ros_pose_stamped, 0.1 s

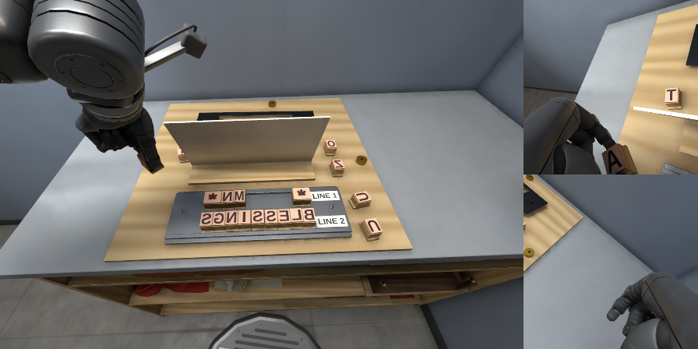R 387 -402 1107, 0 0 -100, 99 17 0, 25, tips 15 19 124, 15 75 125, 7 43 74, -10 40 66, -22 39 59. L 378 241 1011, -7 -1 -100, -56 -83 5, 14, tips 15 -27 124, 16 -67 125, 6 -45 63, -11 -43 56, -22 -42 51. Base. Head 7 42. Camera 147 9 1271, 63 9 -77, 12 -99 -2
right_pose: {position: {x: 0.3872, y: -0.4019, z: 1.1070}, orientation: {x: 0.644, y: 0.765, z: 0.002, w: 0.002}}
right_gripper: {position: 0.0254}
right_thumb: {thumb_x: 0.0153, thumb_y: 0.0186, thumb_z: 0.1245}
right_index: {index_x: 0.0150, index_y: 0.0749, index_z: 0.1254}
right_middle: {middle_x: 0.0065, middle_y: 0.0431, middle_z: 0.0738}
right_ring: {ring_x: -0.0101, ring_y: 0.0401, ring_z: 0.0658}
right_little: {little_x: -0.0217, little_y: 0.0386, little_z: 0.0591}
left_pose: {position: {x: 0.3777, y: 0.2406, z: 1.0114}, orientation: {x: 0.956, y: -0.292, z: -0.032, w: 0.015}}
left_gripper: {position: 0.0140}
left_thumb: {thumb_x: 0.0149, thumb_y: -0.0269, thumb_z: 0.1241}
left_index: {index_x: 0.0155, index_y: -0.0670, index_z: 0.1253}
left_middle: {middle_x: 0.0062, middle_y: -0.0449, middle_z: 0.0628}
left_ring: {ring_x: -0.0105, ring_y: -0.0434, ring_z: 0.0555}
left_little: {little_x: -0.0221, little_y: -0.0419, little_z: 0.0507}
base: {forward: 0.0000, left: 0.0000, turn_left: 0.000}
head: {pan: 0.120, tilt: 0.739}

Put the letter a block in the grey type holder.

right_pose: {position: {x: 0.3870, y: -0.4023, z: 1.1068}, orientation: {x: 0.644, y: 0.765, z: 0.002, w: 0.001}}
right_gripper: {position: 0.0253}
right_thumb: {thumb_x: 0.0154, thumb_y: 0.0184, thumb_z: 0.1245}
right_index: {index_x: 0.0148, index_y: 0.0742, index_z: 0.1253}
right_middle: {middle_x: 0.0065, middle_y: 0.0432, middle_z: 0.0740}
right_little: {little_x: -0.0214, little_y: 0.0386, little_z: 0.0592}
left_pose: {position: {x: 0.3586, y: 0.1960, z: 1.0079}, orientation: {x: 0.931, y: -0.362, z: -0.038, w: 0.024}}
left_gripper: {position: 0.0002}
left_thumb: {thumb_x: 0.0159, thumb_y: -0.0378, thumb_z: 0.1217}
left_index: {index_x: 0.0170, index_y: -0.0553, index_z: 0.1222}
left_ring: {ring_x: -0.0108, ring_y: -0.0437, ring_z: 0.0553}
left_little: {little_x: -0.0214, little_y: -0.0410, little_z: 0.0514}
base: {forward: 0.0000, left: -0.0001, turn_left: 0.000}
